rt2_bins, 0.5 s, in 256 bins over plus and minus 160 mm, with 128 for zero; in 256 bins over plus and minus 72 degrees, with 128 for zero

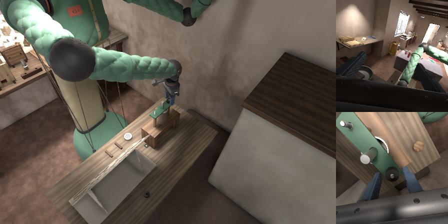R 660 75 252, 0 -1 -100, -88 47 0, 48. L 702 409 855, 41 -91 -7, -91 -42 0, 110. Camera 1096 -593 1084, -35 54 -76, 79 60 6

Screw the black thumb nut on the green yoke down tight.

0 128 128 128 128 128 125 255 128 128 128 128 128 128 0
